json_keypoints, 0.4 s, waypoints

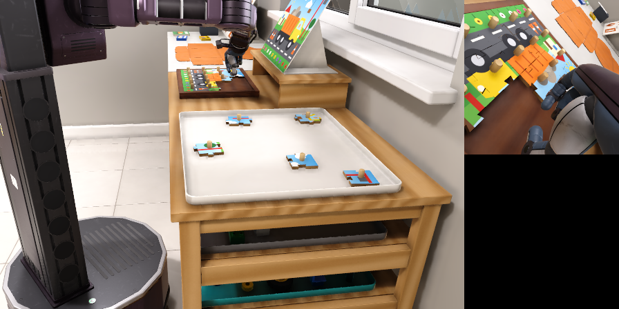R 556 -94 805, 5 3 -100, 46 89 5, 12, tips 14 22 91, 14 57 92, 5 37 62, -8 34 56, -18 33 50. Base. Camera -399 -1110 1161, 62 65 -43, 73 -68 2
{"arm": {"points": [550.2, -96.8, 924.3, 548.9, -108.0, 803.8, 563.6, -79.1, 805.3], "thumb": [14.3, 21.8, 90.5], "index": [14.2, 57.0, 91.8], "middle": [5.4, 36.7, 62.0], "ring": [-8.5, 33.7, 55.7], "little": [-18.0, 33.2, 49.5]}, "base": [0.0, 0.0, 0.000]}

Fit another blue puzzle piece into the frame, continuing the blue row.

{"arm": {"points": [480.2, -234.2, 924.5, 472.8, -243.9, 804.0, 497.7, -223.1, 805.2], "thumb": [14.3, 21.7, 90.5], "index": [14.2, 57.0, 91.9], "middle": [5.4, 36.8, 61.7], "ring": [-8.5, 33.9, 55.1], "little": [-17.9, 32.5, 50.5]}, "base": [0.1, 0.2, 0.000]}
